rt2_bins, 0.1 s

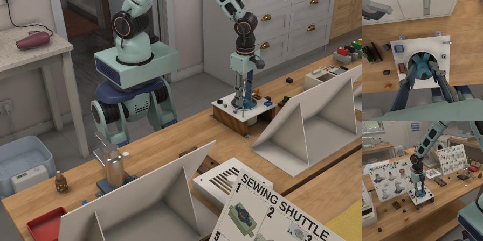R 425 215 95, 0 0 -100, 17 -99 0, 42. Base. Camera 1465 -778 921, -70 48 -54, 59 81 -5

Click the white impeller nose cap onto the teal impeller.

0 128 127 134 128 128 128 178 128 128 128
